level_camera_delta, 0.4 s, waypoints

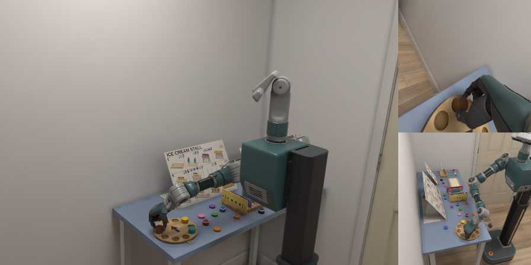R -146 871 1449, 6 99 14, -92 0 40, 15, tips 15 26 125, 15 68 125, 6 45 63, -10 43 56, -22 41 51. Base. Camera 910, 1 28 96, 100 -4 0

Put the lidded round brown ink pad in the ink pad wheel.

R500508500500499500486t500499500i500499500m500500500r500500500l501499501 B500500500
